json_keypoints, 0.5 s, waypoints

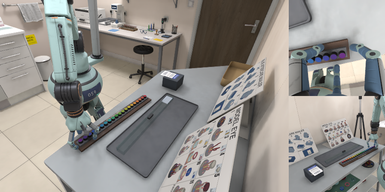R 331 -281 38, 0 1 -100, -75 -67 0, 77, tips 0 -46 147, 40 23 147, -40 23 147. Base. Camera 798 -527 604, -44 69 -58, 84 55 2
{"arm": {"points": [331.4, -281.4, 157.6, 366.9, -248.4, 37.6, 294.8, -312.7, 37.5], "thumb": [0.0, -46.3, 147.1], "index": [40.3, 23.4, 147.1], "middle": [-39.8, 23.2, 147.0]}, "base": [0.0, 0.0, 0.000]}

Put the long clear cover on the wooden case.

{"arm": {"points": [346.3, -257.1, 203.0, 374.9, -217.7, 83.1, 316.9, -295.4, 82.9], "thumb": [0.0, -47.2, 146.6], "index": [39.9, 23.3, 147.1], "middle": [-40.3, 23.5, 147.0]}, "base": [-0.1, 0.0, 0.000]}
